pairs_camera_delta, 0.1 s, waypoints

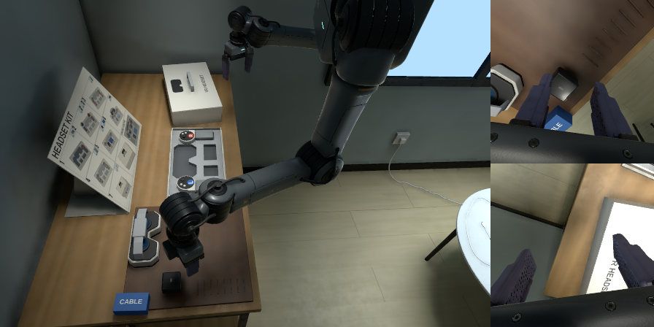R -33 -355 1259, -8 67 73, -80 39 -45, 94. L -144 242 800, -8 68 73, 56 64 -53, 48. Base. Camera 882, 8 -68 -73

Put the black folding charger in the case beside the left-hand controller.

R: position x=-1 y=+1 z=-1 rotation rx=-0.3 ry=-0.2 rz=-0.1 | L: position x=-47 y=+42 z=+23 rotation rx=-2.2 ry=+18.4 rz=+20.5 grip=+13 | base forward=+0 left=+0 turn_left=+0.0
